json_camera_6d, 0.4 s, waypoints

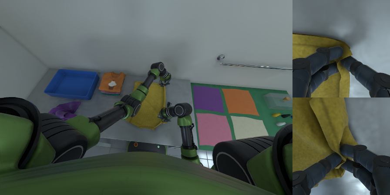R 132 158 746, 2 47 88, 98 17 -12, 0, tips 0 -8 145, 12 7 147, -12 6 147. L 160 -115 917, 4 41 91, 99 8 -8, 0, tips 0 7 146, 12 -6 147, -12 -6 146. Base. Head 5 62. Camera 784, 0 -47 -88
{"right": {"position": [0.132, 0.158, 0.746], "rotation": [0.207, -0.866, 0.455, 0.978, 0.173, -0.116], "gripper": 0.000, "thumb": [0.000, -0.008, 0.145], "index": [0.012, 0.007, 0.147], "middle": [-0.012, 0.006, 0.147]}, "left": {"position": [0.160, -0.115, 0.917], "rotation": [0.104, -0.909, 0.403, 0.994, 0.077, -0.083], "gripper": 0.000, "thumb": [0.000, 0.007, 0.146], "index": [0.012, -0.006, 0.147], "middle": [-0.012, -0.006, 0.146]}, "base": [0.000, 0.000, 0.000], "head": [0.089, 1.083]}

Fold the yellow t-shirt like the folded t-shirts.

{"right": {"position": [0.137, 0.152, 0.735], "rotation": [0.207, -0.864, 0.459, 0.978, 0.181, -0.100], "gripper": 0.000, "thumb": [0.000, 0.007, 0.138], "index": [0.012, -0.006, 0.141], "middle": [-0.012, -0.007, 0.141]}, "left": {"position": [0.159, -0.116, 0.914], "rotation": [0.111, -0.909, 0.402, 0.992, 0.076, -0.102], "gripper": 0.000, "thumb": [0.000, -0.011, 0.138], "index": [0.012, 0.008, 0.141], "middle": [-0.012, 0.006, 0.141]}, "base": [0.000, 0.000, 0.000], "head": [0.089, 1.083]}
